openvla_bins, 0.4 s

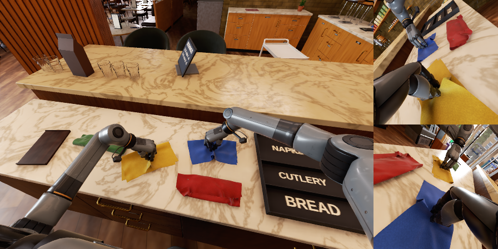R 129 121 757, 1 70 71, -100 0 2, 0, tips 16 39 125, 24 52 126, 6 52 125, -13 48 121. L -177 162 717, -1 69 72, -96 20 -20, 0, tips 15 -42 124, 24 -54 126, 6 -48 125, -13 -48 121. Base. Head 12 46. Camera 644, 0 -70 -72

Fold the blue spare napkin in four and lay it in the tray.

128 127 127 128 128 128 0 128 128 128 128 128 128 128 128 128 128 128 128 128 128 127 128 128 128 0 129 129 128 128 128 128 128 128 128 128 128 128 128 128 128 128 128
